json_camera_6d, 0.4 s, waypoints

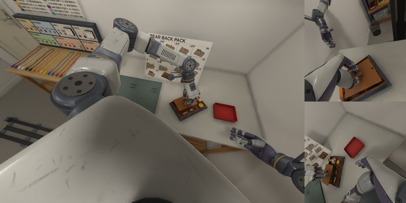R 381 152 473, -74 -26 62, 66 -10 75, 96, tips 15 -12 123, 21 106 124, 4 106 125, -13 107 122, -28 104 102. L 211 -4 639, 0 49 87, -43 -78 44, 6, tips 14 -35 124, 24 -56 125, 6 -57 125, -10 -43 56, -22 -41 51. Base. Head 47 60. Camera 632, 0 -49 -87
{"right": {"position": [0.381, 0.152, 0.473], "rotation": [0.135, -0.960, -0.244, 0.659, -0.097, 0.746], "gripper": 0.096, "thumb": [0.015, -0.012, 0.123], "index": [0.021, 0.106, 0.124], "middle": [0.004, 0.106, 0.125], "ring": [-0.013, 0.107, 0.122], "little": [-0.028, 0.104, 0.102]}, "left": {"position": [0.211, -0.004, 0.639], "rotation": [-0.901, 0.379, -0.209, -0.433, -0.784, 0.445], "gripper": 0.006, "thumb": [0.014, -0.035, 0.124], "index": [0.024, -0.056, 0.125], "middle": [0.006, -0.057, 0.125], "ring": [-0.010, -0.043, 0.056], "little": [-0.022, -0.041, 0.051]}, "base": [0.000, 0.000, 0.000], "head": [0.826, 1.055]}

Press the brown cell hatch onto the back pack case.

{"right": {"position": [0.381, 0.152, 0.473], "rotation": [0.136, -0.960, -0.244, 0.658, -0.097, 0.746], "gripper": 0.096, "thumb": [0.015, -0.012, 0.123], "index": [0.021, 0.106, 0.124], "middle": [0.004, 0.106, 0.125], "ring": [-0.013, 0.107, 0.122], "little": [-0.028, 0.104, 0.102]}, "left": {"position": [0.209, -0.003, 0.640], "rotation": [-0.891, 0.391, -0.229, -0.454, -0.774, 0.443], "gripper": 0.000, "thumb": [0.017, -0.057, 0.116], "index": [0.022, -0.045, 0.121], "middle": [0.006, -0.046, 0.119], "ring": [-0.010, -0.043, 0.056], "little": [-0.021, -0.041, 0.052]}, "base": [0.000, 0.000, 0.000], "head": [0.826, 1.055]}
